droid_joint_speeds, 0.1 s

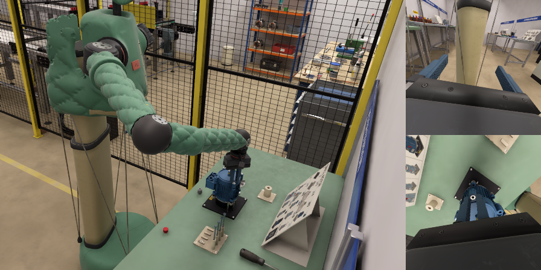R joints 79 54 -105 110 -105 69 -56, 682 -271 197, 1 1 -100, -90 -43 -1, 15. L joints -53 50 -14 98 122 -89 29, -27 354 -4, -38 -92 4, -92 37 -10, 110. Torso joints 911. Base. Camera 657 -1449 1036, -10 88 -47, 99 15 7

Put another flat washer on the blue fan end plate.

[0.15, 0.40, -0.11, 0.22, 0.04, -0.03, -0.87, 0.86, -0.02, 0.01, 0.01, 0.03, 0.00, 0.01, 0.00, 0.00, -0.009, 0.000, 0.000, 0.00]
